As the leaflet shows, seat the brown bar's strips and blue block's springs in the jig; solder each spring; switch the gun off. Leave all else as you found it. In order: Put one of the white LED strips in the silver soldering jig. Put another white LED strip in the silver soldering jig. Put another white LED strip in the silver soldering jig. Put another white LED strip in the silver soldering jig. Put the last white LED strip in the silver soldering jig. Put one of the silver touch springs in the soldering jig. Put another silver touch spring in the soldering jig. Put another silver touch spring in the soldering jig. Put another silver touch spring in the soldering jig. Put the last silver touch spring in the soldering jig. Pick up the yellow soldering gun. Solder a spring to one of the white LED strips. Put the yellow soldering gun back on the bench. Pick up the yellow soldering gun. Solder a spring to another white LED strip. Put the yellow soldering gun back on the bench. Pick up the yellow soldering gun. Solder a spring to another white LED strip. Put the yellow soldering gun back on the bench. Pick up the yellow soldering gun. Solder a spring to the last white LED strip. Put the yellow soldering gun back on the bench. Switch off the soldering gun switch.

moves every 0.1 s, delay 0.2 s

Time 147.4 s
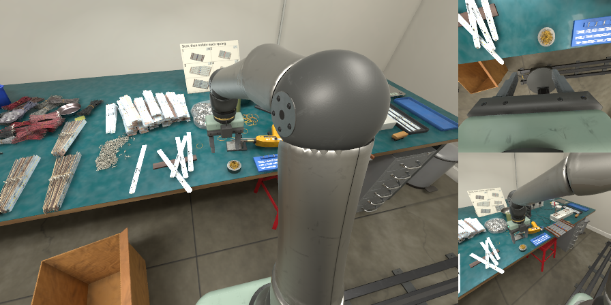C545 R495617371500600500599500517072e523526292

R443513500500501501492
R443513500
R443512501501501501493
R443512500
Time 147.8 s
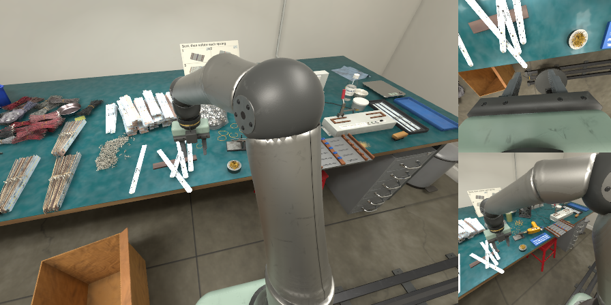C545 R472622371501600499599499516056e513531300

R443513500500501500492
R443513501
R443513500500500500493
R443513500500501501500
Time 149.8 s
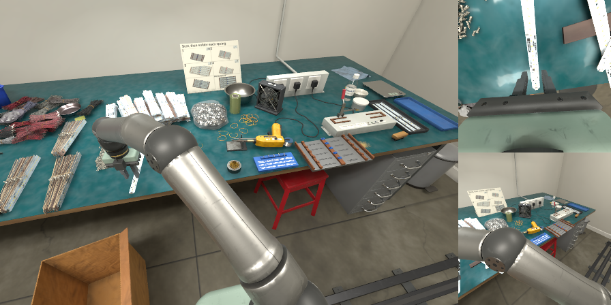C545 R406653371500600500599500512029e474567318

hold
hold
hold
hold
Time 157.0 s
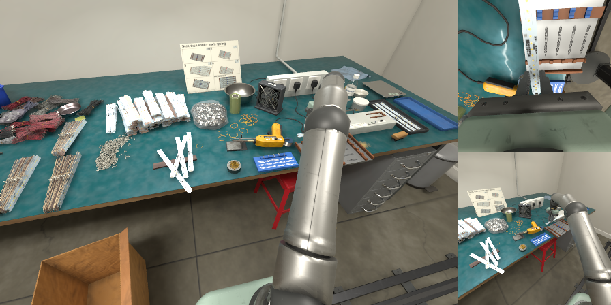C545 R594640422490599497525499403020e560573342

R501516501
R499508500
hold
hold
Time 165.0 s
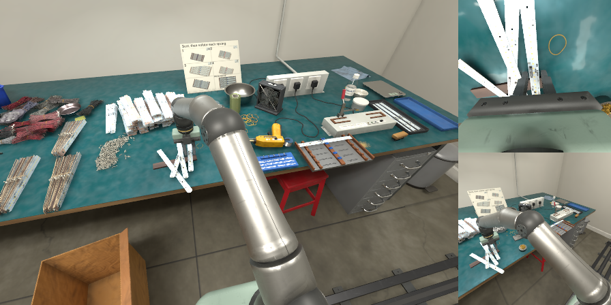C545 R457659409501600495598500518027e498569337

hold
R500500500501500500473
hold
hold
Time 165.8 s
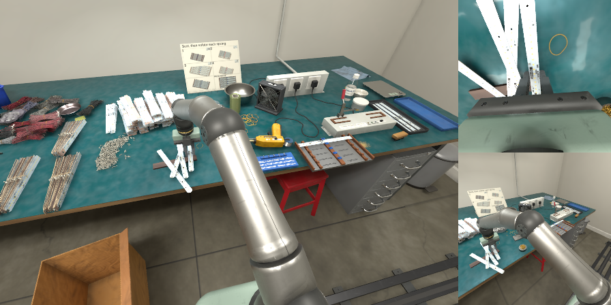C545 R457659408501600496598500518020e498569337

R500489500
R500482500
R500479500
R499481500
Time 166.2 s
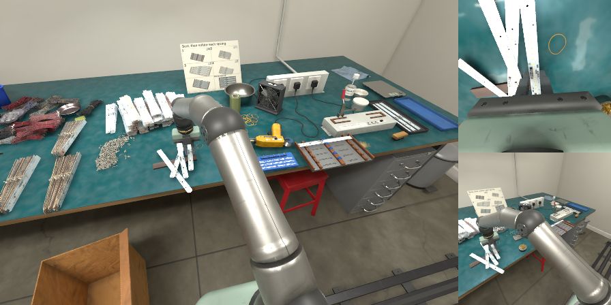C545 R457658408501600496598500518020e498568336

R499485500499500500500
R500492500
hold
R500500500
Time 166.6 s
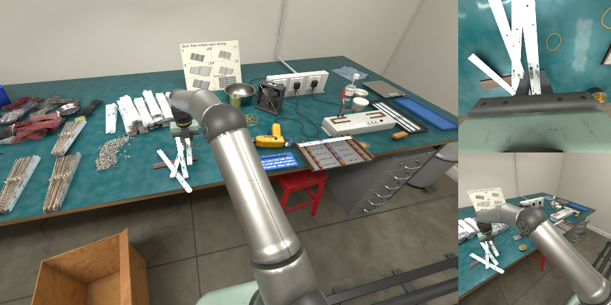C545 R457650408501600496598500518020e499565335

hold
hold
hold
hold
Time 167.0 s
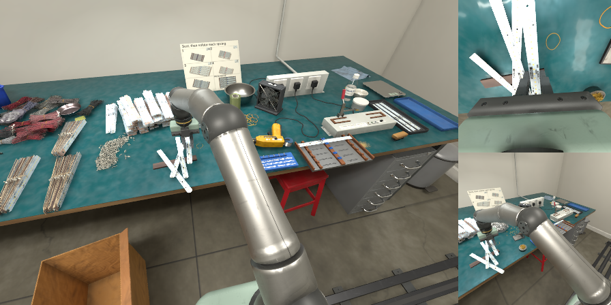C545 R457648408501600496598500518020e499565335

hold
hold
R501492500
R504483500500501500500
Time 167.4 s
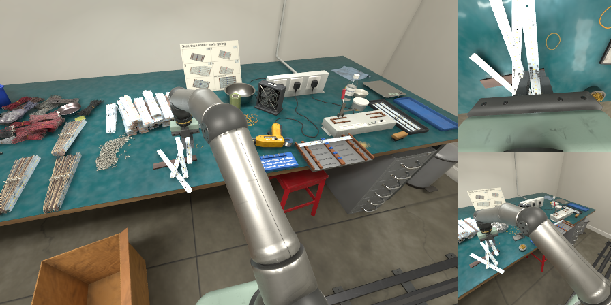C545 R457648408501600496598500518020e499565335

R516475501500505500500
R530474502500509500500
R545482503501513500500
R555493504501516499500
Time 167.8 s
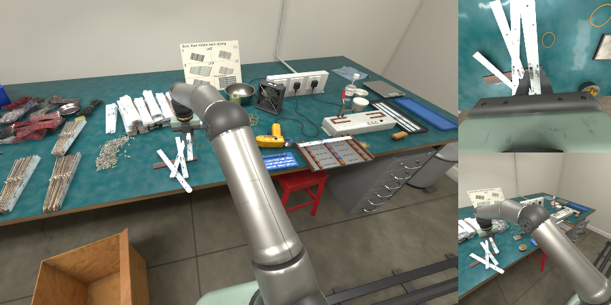C545 R459643408501600496599500517020e501562333

R560498504500517499500
R560500504500517499500
R560500503500517499500
R560500503501517499500
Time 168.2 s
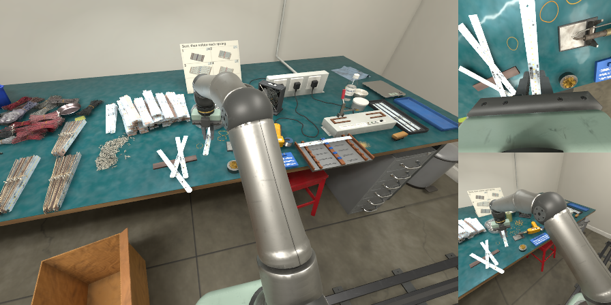C545 R483637410500600497600499492020e511553330

R560500504501516499500
R560500504500517499500
R560500504500517500500
R559500503501517500500
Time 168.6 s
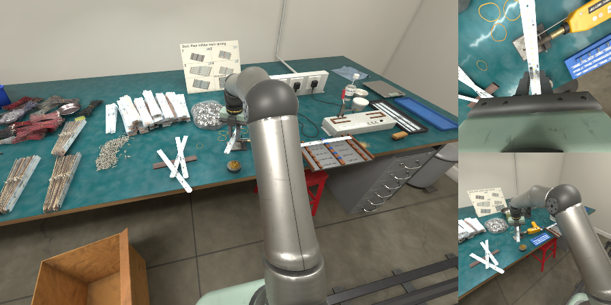C545 R510637412501600498594499466020e521549328

R560500504501517499500
R560500504501517499500
R560500504500517499500
R560500504501517500500
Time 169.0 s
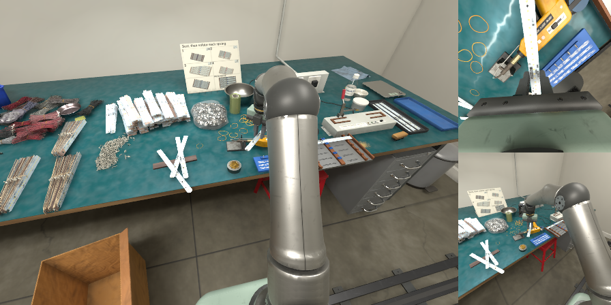C545 R537637413501600498582499443020e531549329

R559500504501517500500
R560500503501517499500
R559500504501516500500
R560500504501517500500
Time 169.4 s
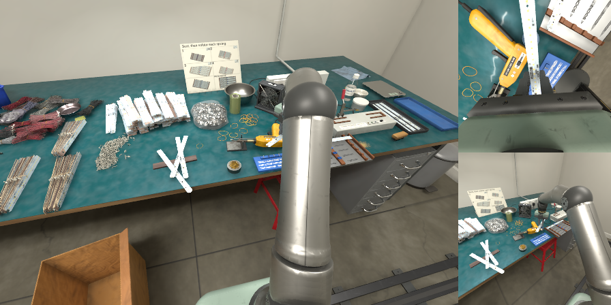C545 R564637415500600499564499423020e541552332

R560501504500517500500
R559503504501516499500
R554513503501515499500
R546523502501514500500
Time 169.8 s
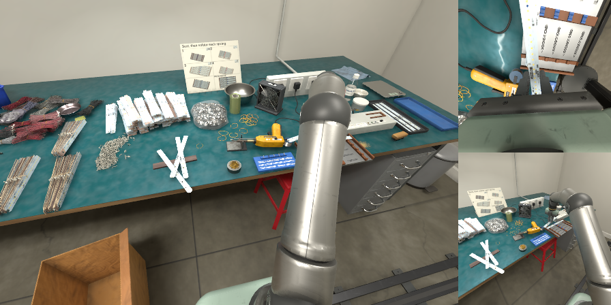C545 R591637416500600499541499409020e553561337

R530530502500509500500
R514530501
R503523501501501499500
R500515500
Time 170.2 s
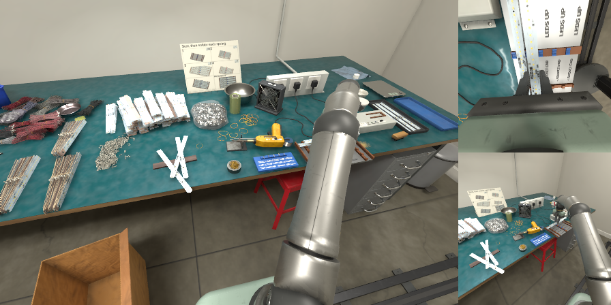C545 R611646417500600500523500403020e564574341

R500507500500500500500
hold
hold
hold
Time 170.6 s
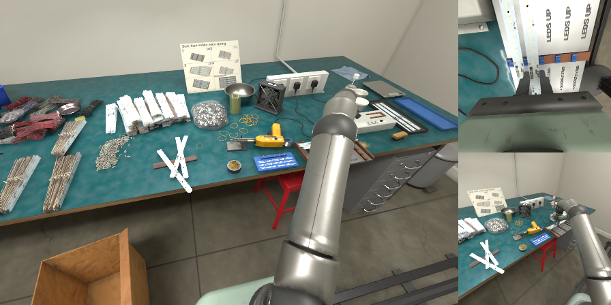C545 R612653418501600500522500402020e565576342

hold
hold
hold
hold
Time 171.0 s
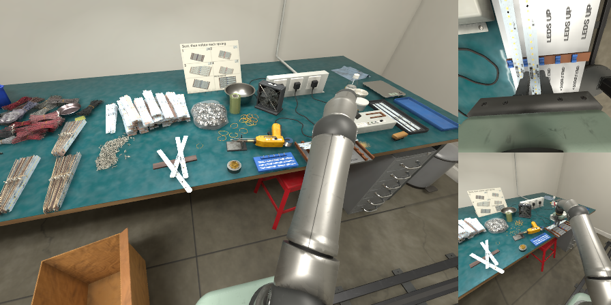C545 R612653418501600500522500402020e565576342

hold
R500504500
R499507500
R499508501
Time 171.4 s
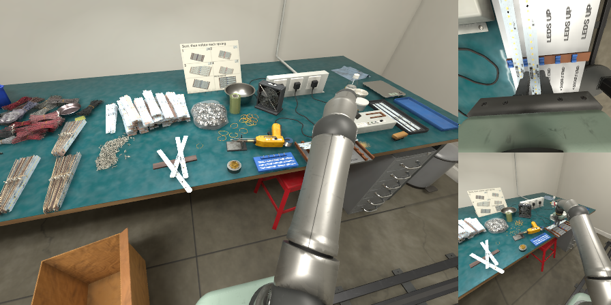C545 R612653418501600500522500402020e565576342

R500506501
R500504500
R500503500500500501510
R500501501500500500504
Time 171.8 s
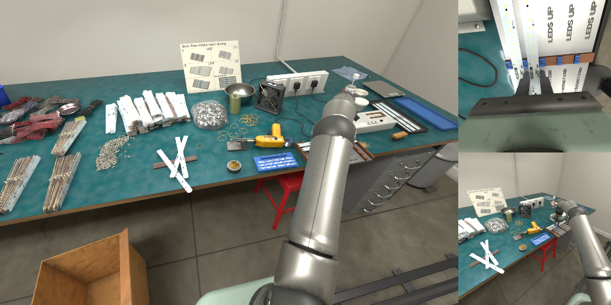C545 R612656418501600500522500402020e565577342

hold
hold
R500501500
hold
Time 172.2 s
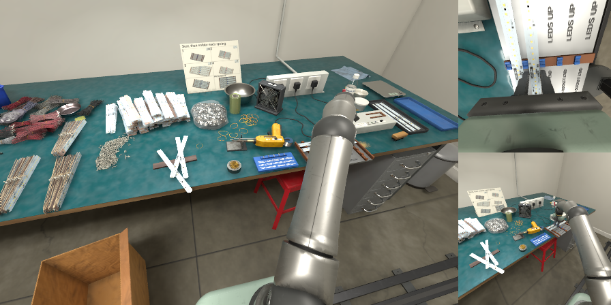C545 R612656418501600500522500402023e565578342

hold
hold
hold
hold
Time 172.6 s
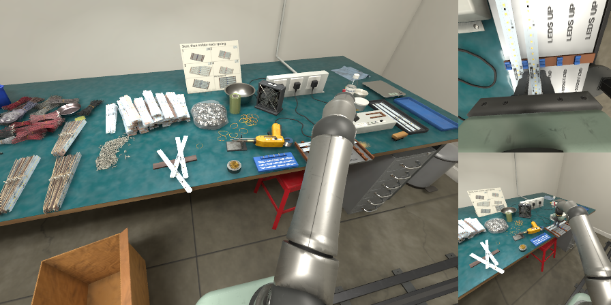C545 R612657418501600500522500402024e565578342

R500494500
R500486500
R499476500
R497469500500499500500
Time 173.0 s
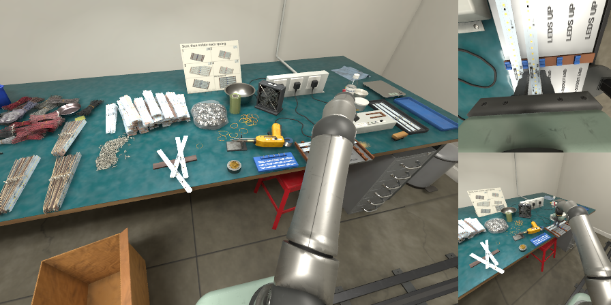C545 R612656417501600500522500402024e565577342

R483463497500495500500
R467465493500490500500
R452477490500485500500
R444492488499483501500
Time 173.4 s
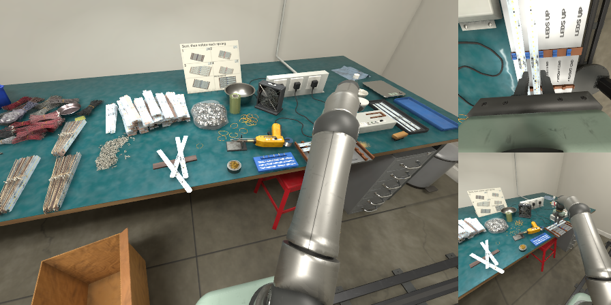C545 R608643417501600500525500403024e562571340

R440499487499482500500
R440500488499482500500
R440500488499482500500
R441500488499482500500
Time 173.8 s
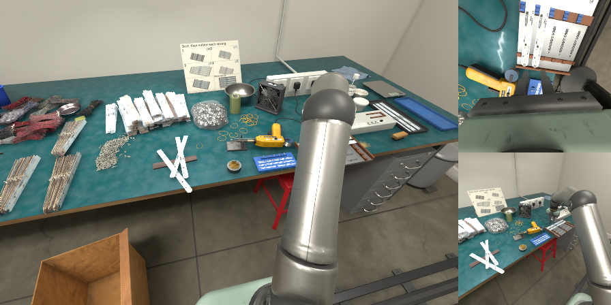C545 R585637412500600500549500413024e549554332

R440499487499482500500
R441500488499482501503
R441500488499482501500
R440500488499482500500e484490488
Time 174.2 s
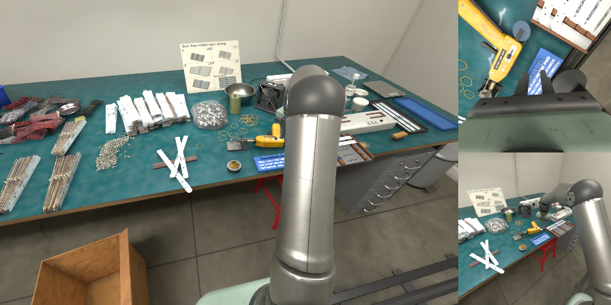C545 R561637407501600499569499427024e537545325

R440500488500482500500
R441500487499482501500
R440500488499482501500
R440500488500482500500
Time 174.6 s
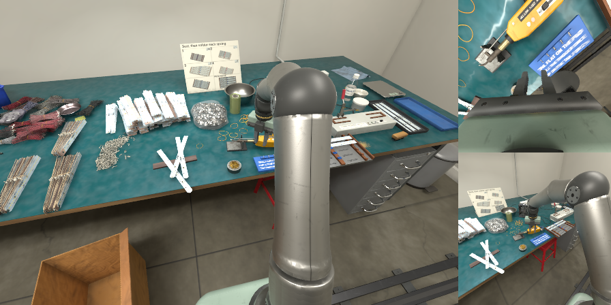C545 R531637401501600499588499453027e529541319

R441500487500482500500
R441500488499482501500
R441500489499482501500
R440500488499482500500
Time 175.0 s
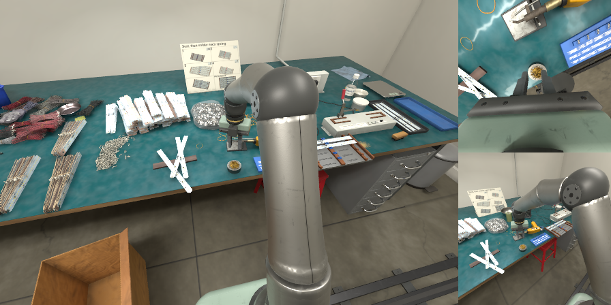C545 R504637396501600499598499479027e521539317

R440500487499482500500
R441502488500483501500
R443508489500483501500
R449517489499485500500
